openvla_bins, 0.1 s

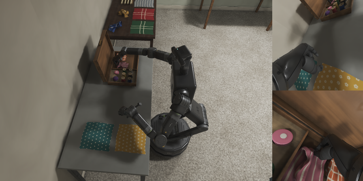R -219 -292 2158, 7 63 77, -99 -6 13, 0, tips 16 38 125, 17 51 125, 6 45 63, -11 43 56, -22 42 51. L -90 207 1603, 2 62 78, 66 58 -48, 23, tips 15 -20 124, 15 -73 125, 6 -44 74, -9 -40 66, -21 -39 60. Base. Camera 2336, -2 -62 -78

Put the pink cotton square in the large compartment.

128 128 128 128 128 128 0 127 117 133 126 140 134 128 127 131 129 127 130 128 126 129 128 128 128 128 128 128 61 128 128 128 128 128 128 128 128 128 128 128 128 128 128 128 128 128 128
